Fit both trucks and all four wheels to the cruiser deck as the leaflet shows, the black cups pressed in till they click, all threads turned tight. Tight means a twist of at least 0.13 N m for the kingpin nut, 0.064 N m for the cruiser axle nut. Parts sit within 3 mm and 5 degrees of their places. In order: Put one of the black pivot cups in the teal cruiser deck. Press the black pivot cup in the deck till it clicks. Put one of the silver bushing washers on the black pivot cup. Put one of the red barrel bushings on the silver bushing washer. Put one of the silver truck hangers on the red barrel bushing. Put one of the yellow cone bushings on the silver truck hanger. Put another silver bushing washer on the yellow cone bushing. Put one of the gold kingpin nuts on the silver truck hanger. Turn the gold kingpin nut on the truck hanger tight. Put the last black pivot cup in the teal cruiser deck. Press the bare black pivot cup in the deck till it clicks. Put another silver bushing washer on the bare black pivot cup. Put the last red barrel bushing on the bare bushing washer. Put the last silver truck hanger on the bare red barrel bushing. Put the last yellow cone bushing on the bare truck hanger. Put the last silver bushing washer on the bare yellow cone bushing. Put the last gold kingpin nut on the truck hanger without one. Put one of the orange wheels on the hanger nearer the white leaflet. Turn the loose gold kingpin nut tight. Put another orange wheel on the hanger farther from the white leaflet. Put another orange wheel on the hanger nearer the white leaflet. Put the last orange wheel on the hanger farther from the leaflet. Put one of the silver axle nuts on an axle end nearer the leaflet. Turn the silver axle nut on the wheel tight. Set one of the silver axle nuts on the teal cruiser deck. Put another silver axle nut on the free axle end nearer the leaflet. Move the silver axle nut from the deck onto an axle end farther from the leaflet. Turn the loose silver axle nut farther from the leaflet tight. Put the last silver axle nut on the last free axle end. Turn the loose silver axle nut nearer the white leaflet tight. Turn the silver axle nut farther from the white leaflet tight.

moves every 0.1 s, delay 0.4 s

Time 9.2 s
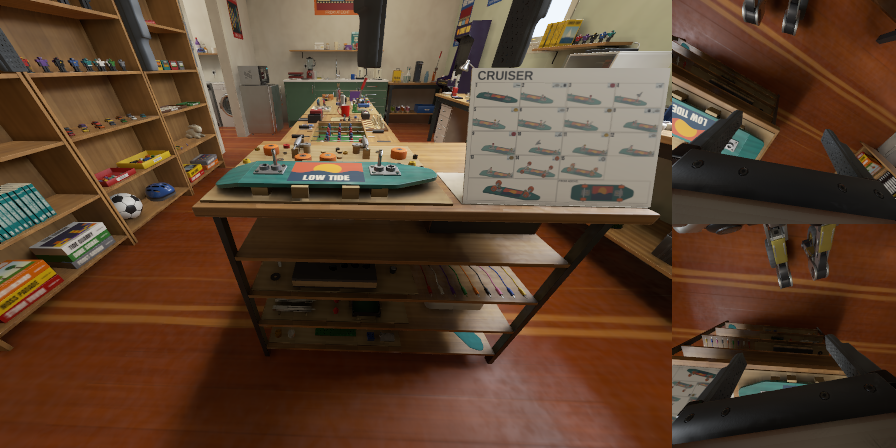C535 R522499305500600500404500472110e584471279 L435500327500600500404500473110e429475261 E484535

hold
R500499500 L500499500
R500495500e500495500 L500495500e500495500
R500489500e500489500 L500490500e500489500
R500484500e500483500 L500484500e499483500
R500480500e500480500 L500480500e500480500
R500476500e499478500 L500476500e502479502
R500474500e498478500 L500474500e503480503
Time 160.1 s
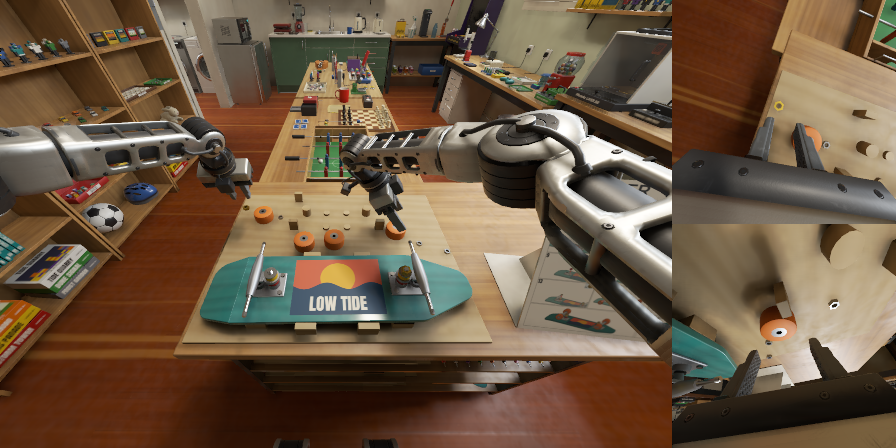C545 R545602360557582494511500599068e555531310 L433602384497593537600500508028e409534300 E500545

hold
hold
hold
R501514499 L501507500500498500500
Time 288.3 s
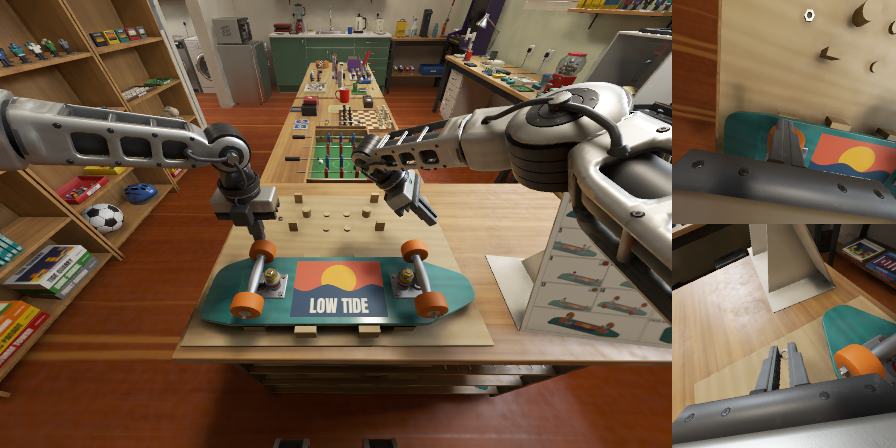C545 R559591348573564476469500405012e561526310 L459595336501600500600499500000e404516296 E500545

L503506500
L495504500
L491502499
L487502499
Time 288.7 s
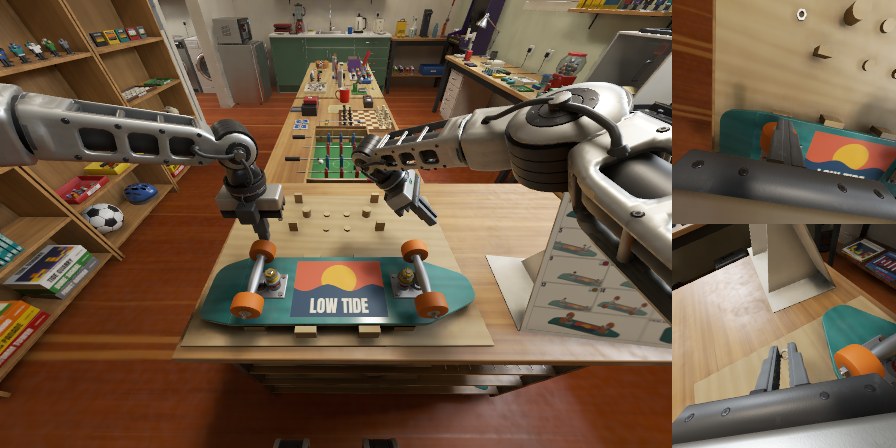C545 R559591348573564476469500405012e561526310 L464594336500600500600500500000e407516298 E500545

L488501500
L492499500
L500495500
L510495500
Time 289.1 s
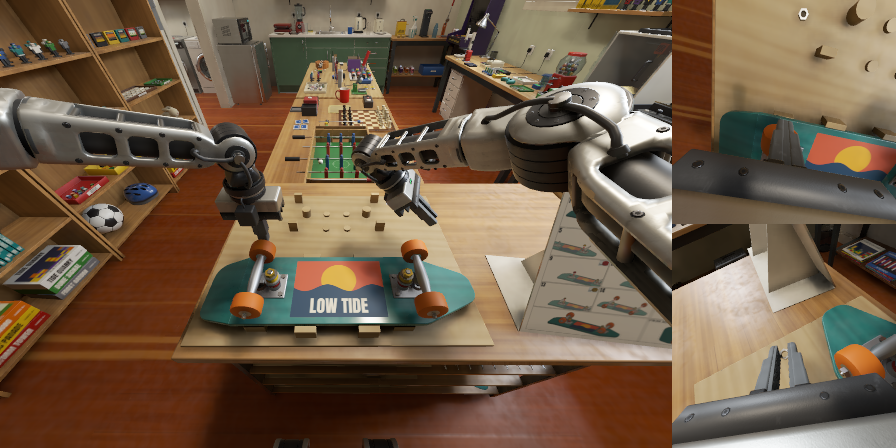C545 R559591348573564477469500405012e561526310 L462595336501600501600499500000e406516297 E500545

L516499500
L511504500
L503506500
L495504500
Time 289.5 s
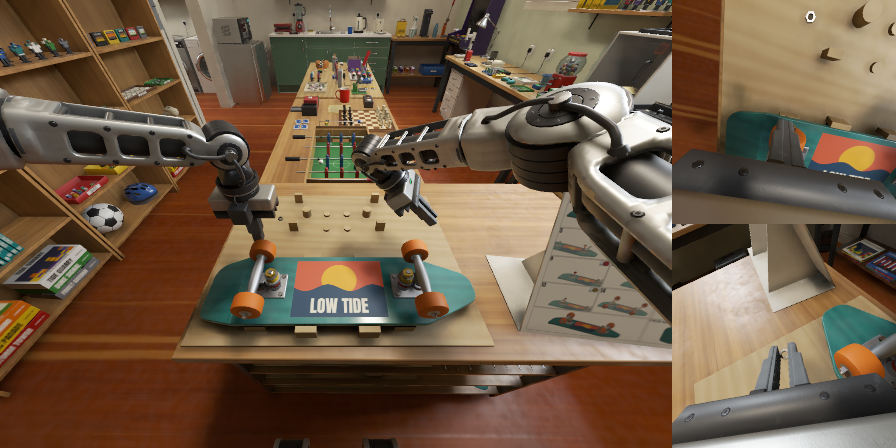C545 R559591348573564476469500405012e561526310 L461594336500600500600500500000e405516296 E500545

L491502500
L487502500
L488501500
L492499500
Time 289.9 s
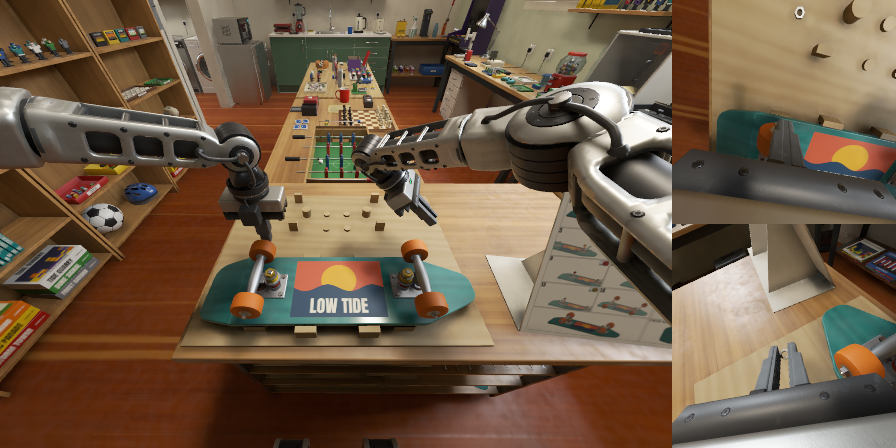C545 R559591348573564477469500405012e561526310 L464595336501600500600499500000e407517298 E500545

L500495501
L509495501
L515499500e512496507
L512504500
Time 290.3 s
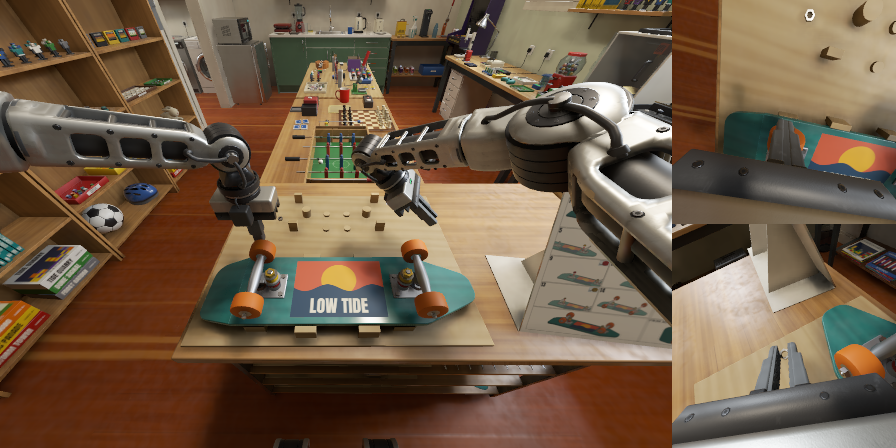C545 R559591348573564476469500405012e561526310 L459595336501600500600499501000e404517295 E500545

L504505500
L495504500
L490502500
L487502500
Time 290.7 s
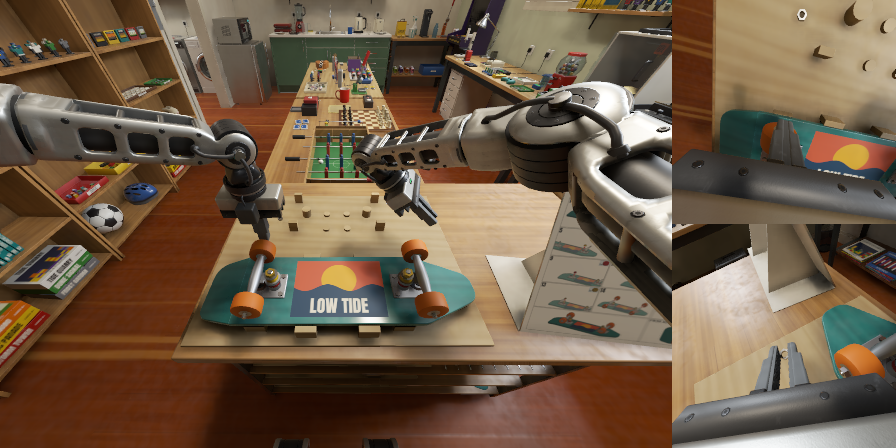C545 R559591348573564477469500405012e561525310 L463594336500600500600500500000e406516297 E500545

L489501500
L492499500
L500495500
L510495500
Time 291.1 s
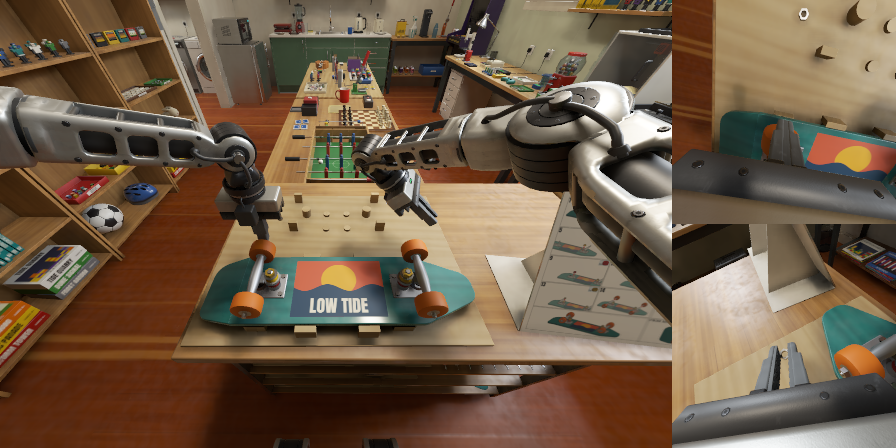C545 R559591348573564477469500405012e561525310 L462595336501600500600499500000e406516297 E500545

L516499500
L511504500
L503506500
L495504500
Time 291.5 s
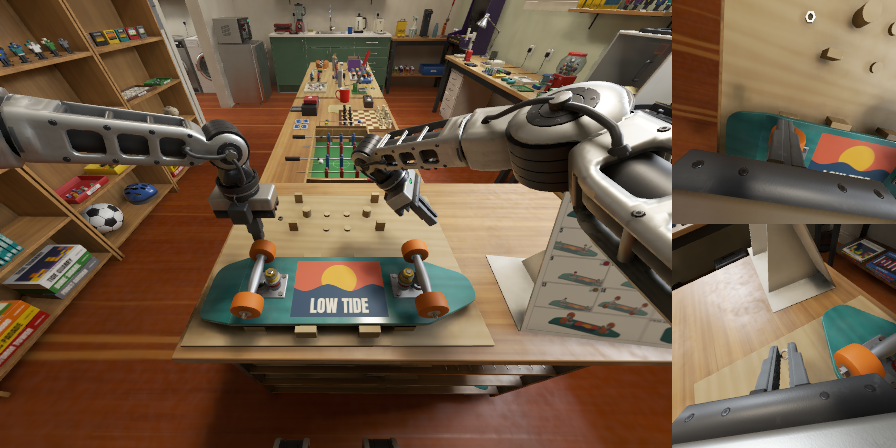C545 R560591348573564476469500405012e561525310 L460594336501600500600499500000e404516296 E500545

L490502500
L487502500
L488501500
L492499500
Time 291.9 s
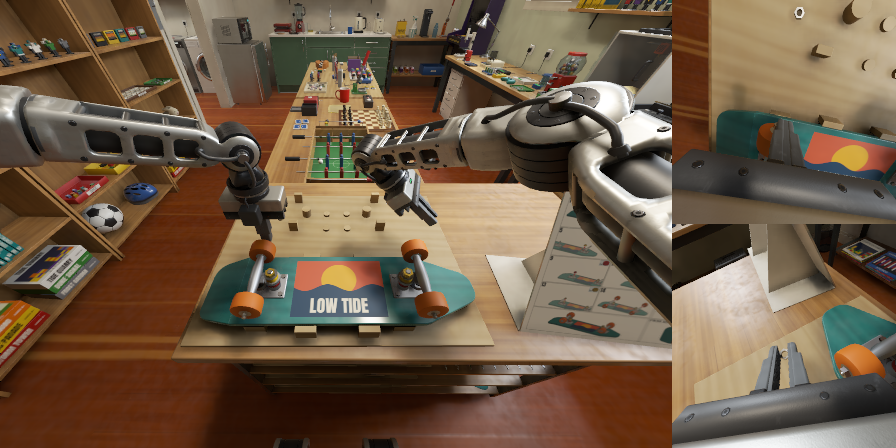C545 R559591348573564476469500405012e561525310 L464595336500600500600500500000e407516298 E500545

L499494500500500500524
L507490500
L510490500
L507494501
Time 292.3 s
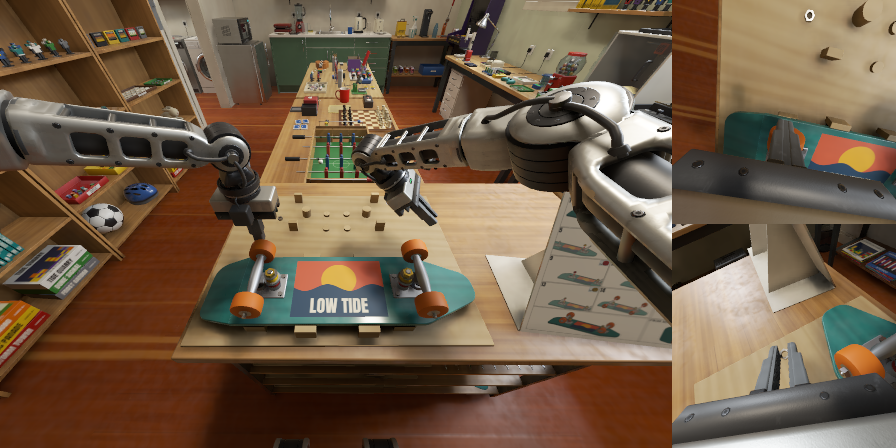C545 R559591348573564477469500405012e561525310 L459595336501600500600499501000e404516296 E500545

hold
L501499500
hold
hold
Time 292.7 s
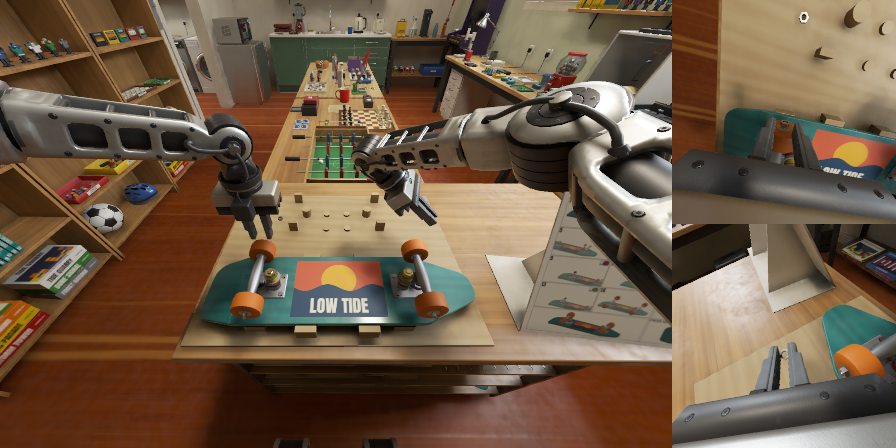C545 R559591348573564476469500405012e561525310 L462591336501600500600499500024e405515296 E500545

hold
L503505500500500500476
L506509500
L504507500
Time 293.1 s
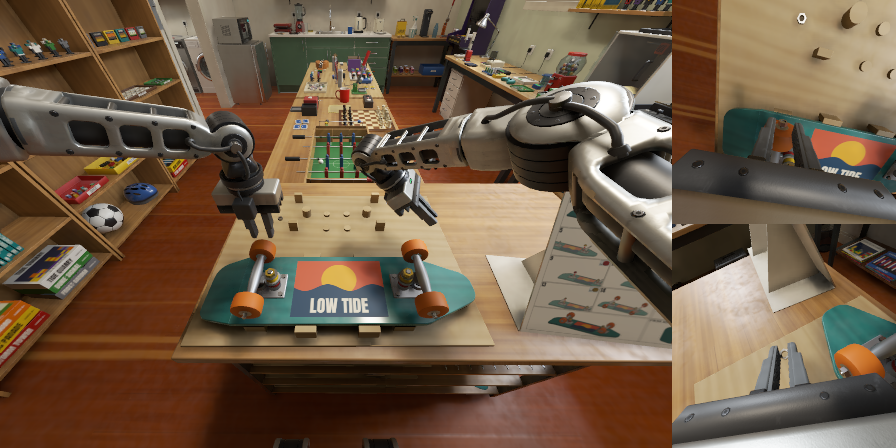C545 R559591348573564476469500405012e561525310 L462591336501600500600499500024e406515296 E500545

L501504500
L500505500
L499506500
L495504500
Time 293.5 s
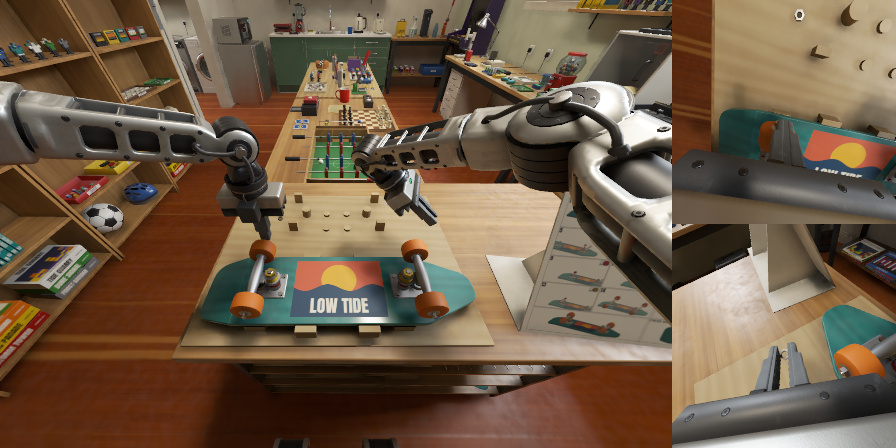C545 R559591348573564476469500405012e561525310 L464593336500600500600500500000e407516297 E500545

L491502500
L487502500
L487502500e495497496
L491499500
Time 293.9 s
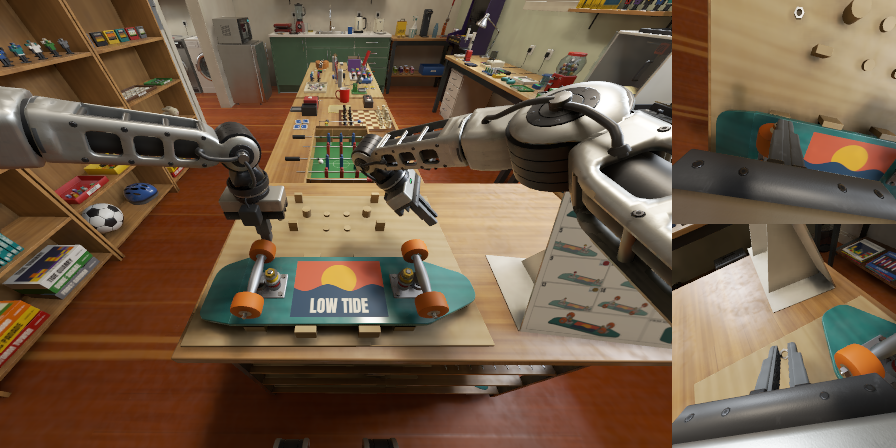C545 R559591348573564476469500405012e561525310 L464595336501600500600499500000e407517298 E500545

L499495500
L509496500
L516499500
L512503500
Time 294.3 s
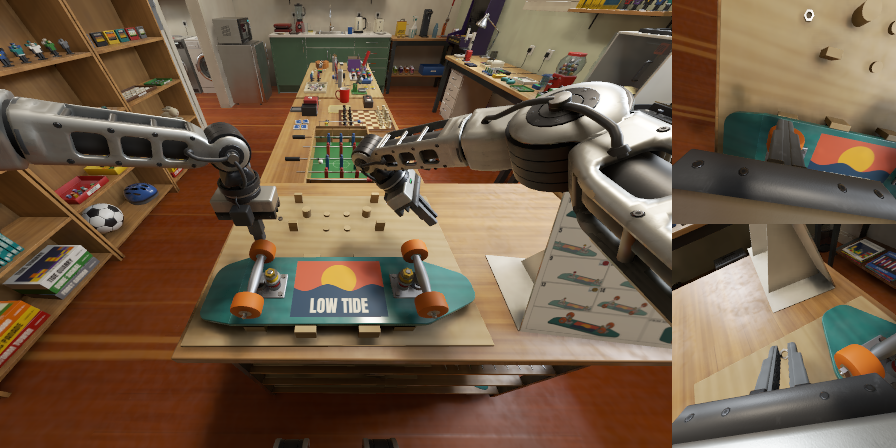C545 R559591348573564476469500405012e561526310 L459595336501600500600499501000e404516296 E500545

L504505500
L495504500
L490502500
L487503500
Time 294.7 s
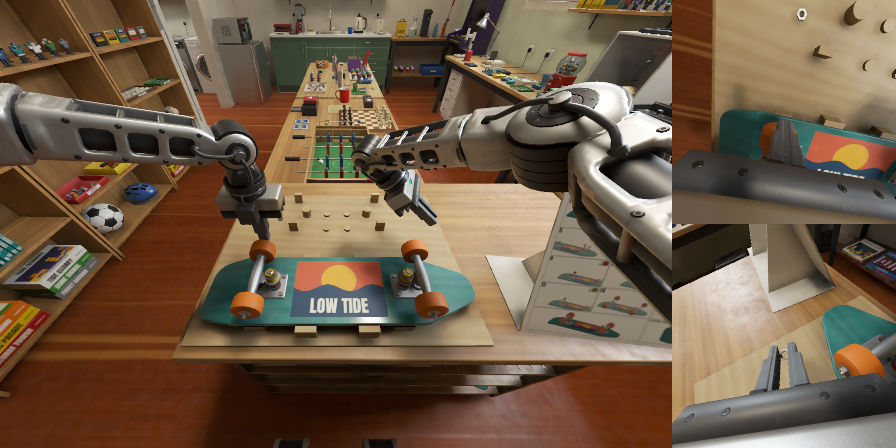C545 R559591348573564476469500405012e561526310 L463594336501600500600499500000e406515297 E500545

L488501500
L492499500
L499496500
L510496500
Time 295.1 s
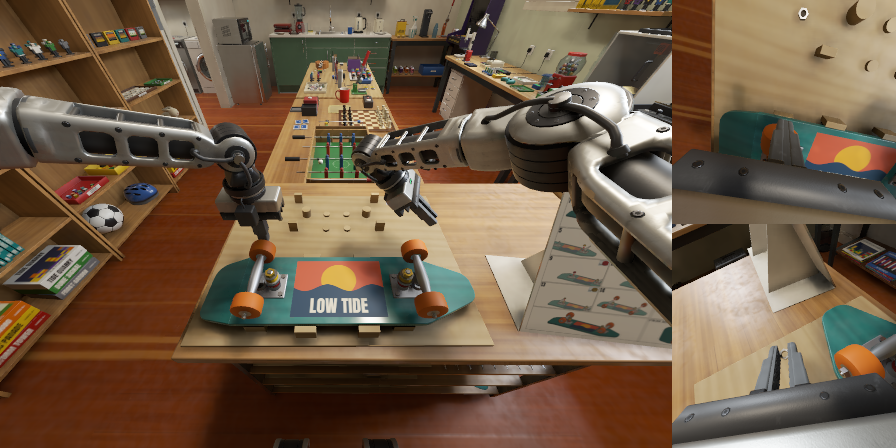C545 R559591348573564477469500405012e561526310 L461595336501600500600499500000e405516296 E500545

L516499500
L511503500
L503505500
L495504500
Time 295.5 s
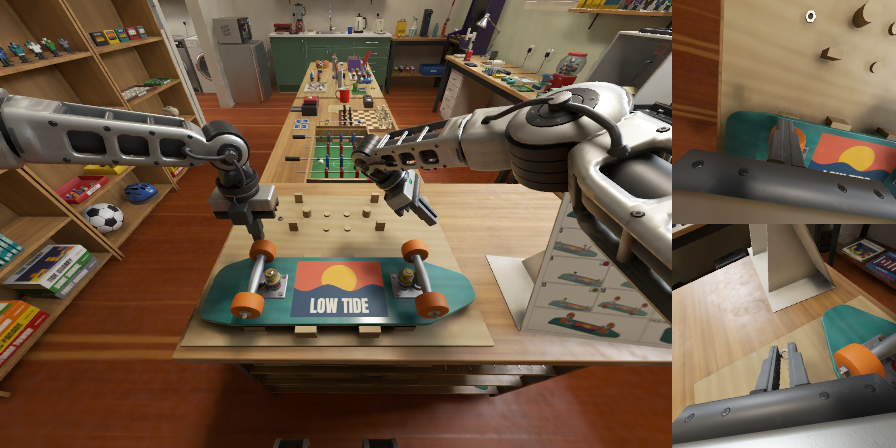C545 R559591348573564476469500405012e561526310 L460594336501600500600499501000e404516295 E500545

L491502500
L487503500
L488501500
L492499500
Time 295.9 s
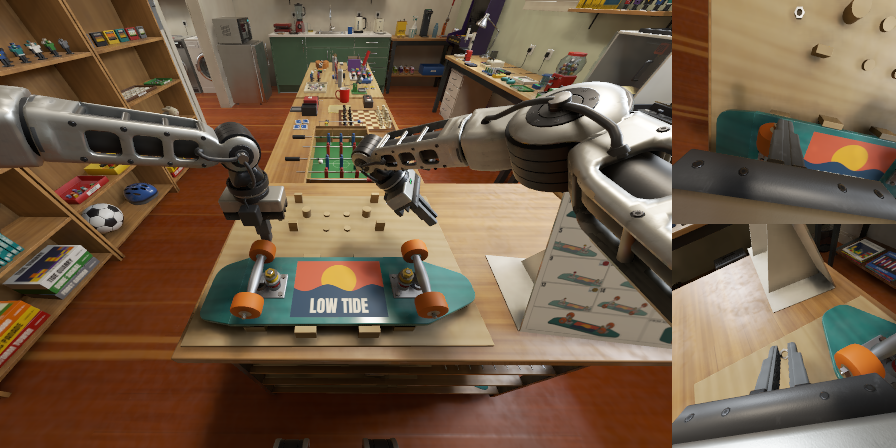C545 R559591348573564477469500405012e561526310 L464595336501600500600499500000e407516298 E500545

L499495500
L510496500
L516499500
L511504501
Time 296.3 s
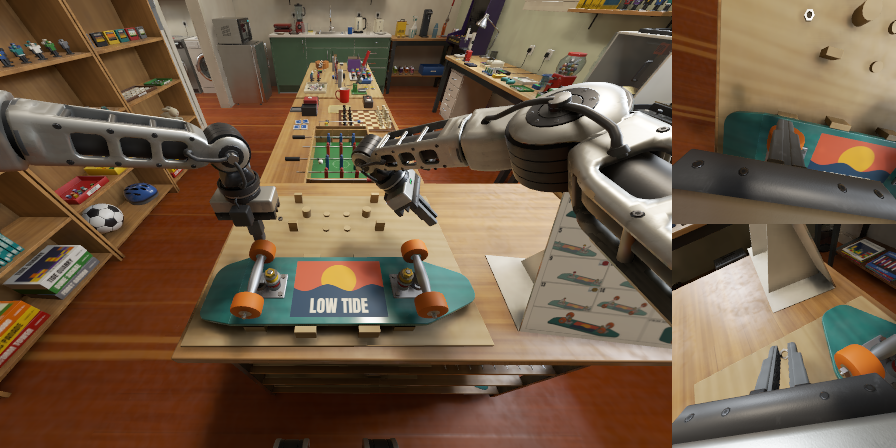C545 R559591348573564476469500405012e561526310 L459595336501600500600499501000e404516296 E500545

L503506500
L495504500
L491502500
L487502500
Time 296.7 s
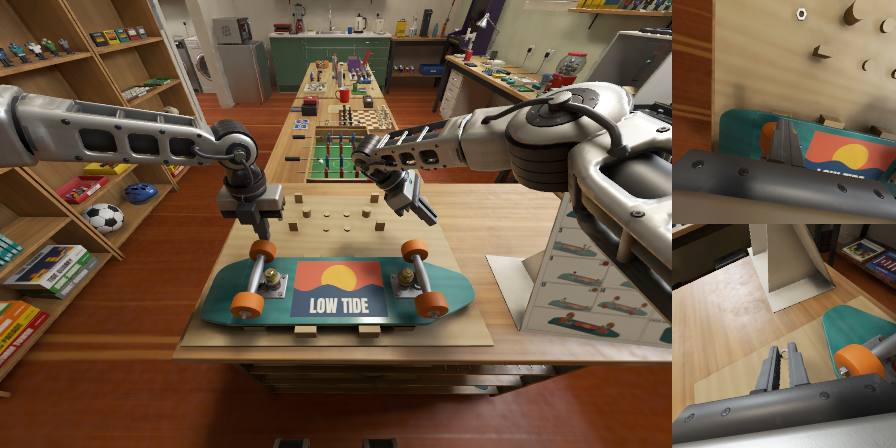C545 R559591348573564476469500405012e561526310 L463594336500600500600500500000e406516297 E500545

L488501500
L492499500
L499495500
L509496500
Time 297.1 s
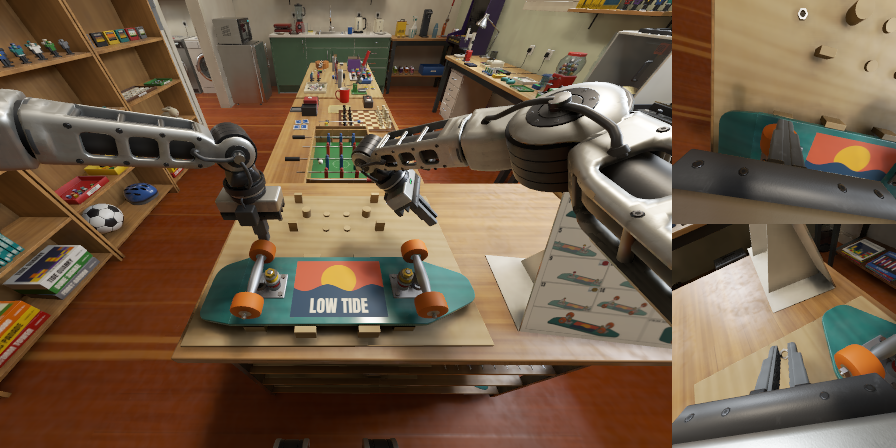C545 R559591348573564477469500405012e561526310 L462595337501600500600499500000e406517297 E500545

L516499500e513496508
L512504500
L503505500
L495504500
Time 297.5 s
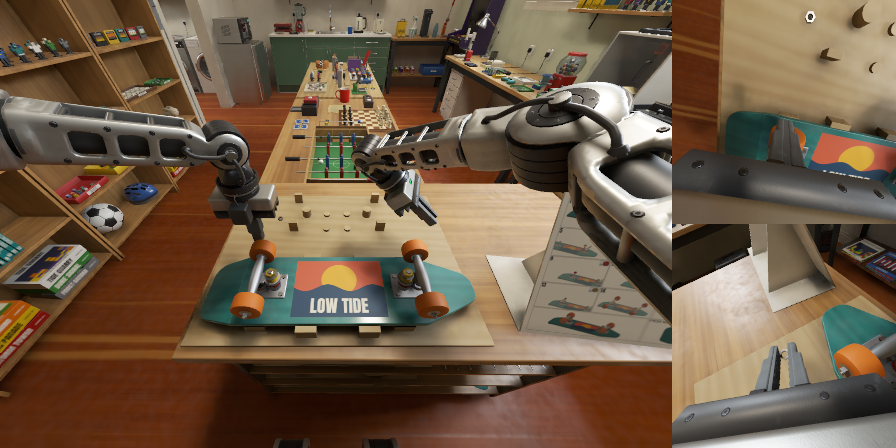C545 R559591348573564476469500405012e561526310 L461594336501600500600499500000e405516296 E500545

L490502500
L487503500
L488501500
L492499500
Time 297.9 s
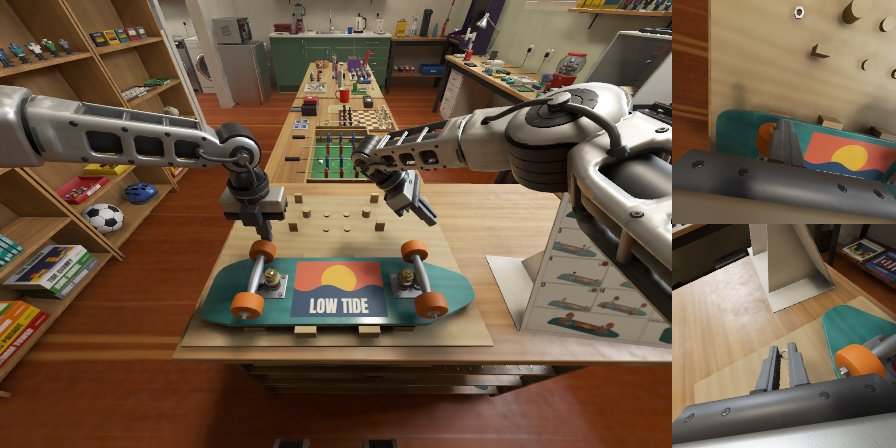C545 R559592348573564477469500405012e561526310 L463595336501600500600499500000e407516298 E500545

L499495500500500501524
L507491500
L511489500
L507493501
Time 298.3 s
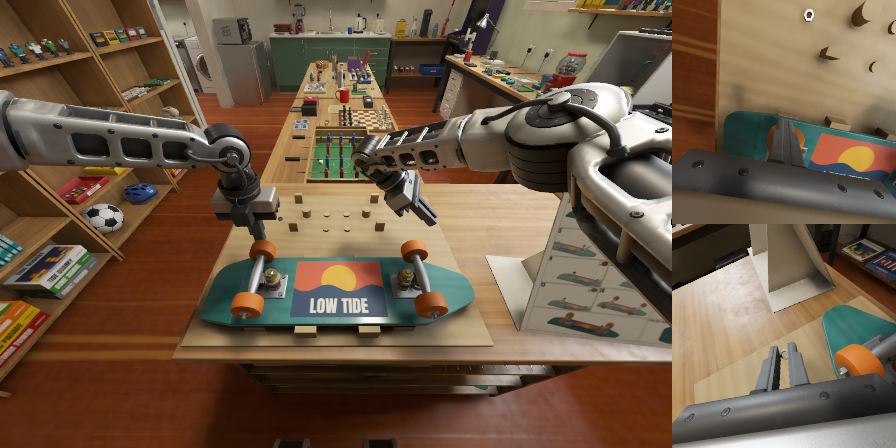C545 R559592348573564477469500405012e561526310 L459595336501600500600499501000e404516296 E500545

hold
L500500500
hold
hold
